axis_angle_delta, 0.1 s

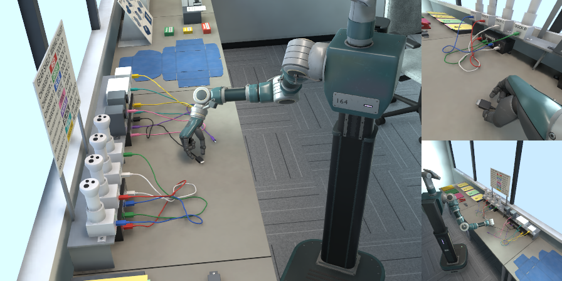R 72 -554 27, 24 39 -89, 85 -53 0, 19, tips 15 23 125, 16 70 125, 6 43 74, -10 40 66, -21 39 60. Base. Camera 1439 216 1168, -73 -38 -57, -43 90 -5

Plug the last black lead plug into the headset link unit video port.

position: 0.2 0.3 -1.2; rotation: -0.63 0.67 -0.39 0.1; gripper: 1.9; thumb: 0.0 0.0 0.0; index: 0.0 0.0 0.0; middle: 0.0 0.0 0.0; ring: 0.0 0.0 0.0; little: 0.1 0.0 0.0
base: 0.0 0.0 0.0
